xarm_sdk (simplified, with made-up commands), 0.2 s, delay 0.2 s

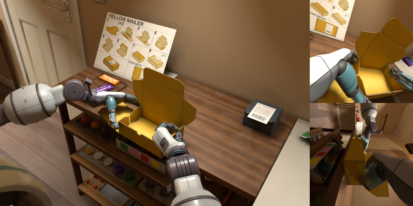R 743 -111 901, 90 12 -43, 1 96 29, 0, tips 17 50 152, 30 71 155, 5 69 155. L 739 96 882, -9 -86 -50, -99 3 12, 119, tips 21 27 144, 31 -146 140, 7 -144 145. Base. Camera 56 -507 1624, 66 47 -59, 59 -81 1
right.set_servo_cartesian([742.5, -110.6, 901.0, 145.7, 58.9, 149.1])
right.set_gripper_position(0)
right.move_thumb(16.8, 49.6, 151.6)
right.move_index(30.0, 70.7, 155.4)
right.move_middle(5.4, 69.1, 155.1)
left.set_servo_cartesian([738.9, 95.9, 881.7, 166.5, -59.0, -80.2])
left.set_gripper_position(850)
left.move_thumb(20.9, 26.8, 143.9)
left.move_index(30.8, -146.4, 139.9)
left.move_middle(6.8, -144.0, 145.3)
base.move(0.0, 0.0, 0.0)

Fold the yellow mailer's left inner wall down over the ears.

right.set_servo_cartesian([743.9, -112.3, 898.8, 148.7, 57.8, 151.5])
right.set_gripper_position(2)
right.move_thumb(24.4, 71.5, 143.2)
right.move_index(29.1, 51.2, 147.7)
right.move_middle(6.7, 58.4, 150.1)
left.set_servo_cartesian([741.6, 107.8, 890.5, 166.4, -58.9, -80.1])
left.move_thumb(21.4, 31.4, 141.1)
left.move_index(30.0, -150.4, 139.3)
left.move_middle(5.8, -148.8, 142.3)
